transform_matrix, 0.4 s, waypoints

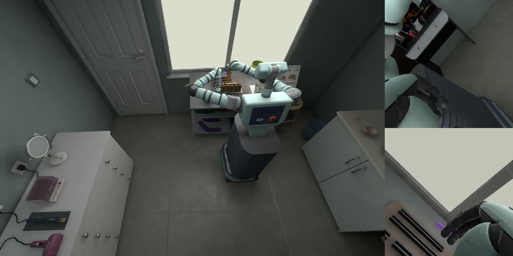R 608 153 981, 11 6 -99, 99 -4 11, 29, tips 13 19 104, 18 60 105, 4 60 106. L 320 294 952, -2 -6 -100, 100 7 -2, 18, tips 14 -18 91, 14 -61 92, 5 -37 62. Base. Camera -738 551 1996, 57 -1 -82, -6 -100 -4
right matrix: 0.032 0.993 0.114 0.608 0.997 -0.039 0.061 0.153 0.065 0.111 -0.992 0.981; gripper: 0.029; thumb: 0.013 0.019 0.104; index: 0.018 0.060 0.105; middle: 0.004 0.060 0.106
left matrix: -0.067 0.998 -0.018 0.320 0.996 0.065 -0.061 0.294 -0.060 -0.022 -0.998 0.952; gripper: 0.018; thumb: 0.014 -0.018 0.091; index: 0.014 -0.061 0.092; middle: 0.005 -0.037 0.062
base: 0.000 0.000 0.000

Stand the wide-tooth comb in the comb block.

right matrix: 0.032 0.993 0.114 0.608 0.997 -0.039 0.061 0.154 0.065 0.111 -0.992 0.987; gripper: 0.030; thumb: 0.013 0.018 0.105; index: 0.018 0.061 0.106
left matrix: -0.060 0.998 -0.013 0.319 0.997 0.059 -0.057 0.294 -0.056 -0.017 -0.998 0.952; gripper: 0.019; index: 0.013 -0.060 0.092; middle: 0.006 -0.036 0.062
base: 0.000 0.000 0.001
